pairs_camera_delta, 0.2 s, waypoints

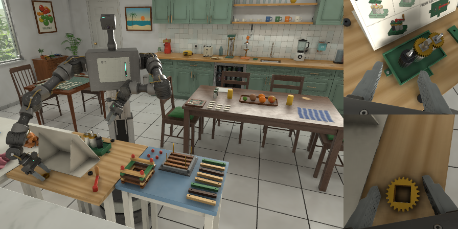R -742 353 1357, 62 70 35, 7 40 -91, 65. L -422 44 1542, -54 84 5, -46 -35 81, 54. Base. Camera 880, -1 -92 -40

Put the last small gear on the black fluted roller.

R: position x=+0 y=+0 z=+0 rotation rx=+0.1 ry=-0.1 rz=+0.3 grip=-40 | L: position x=+0 y=+0 z=+0 | base forward=+0 left=+0 turn_left=+0.0
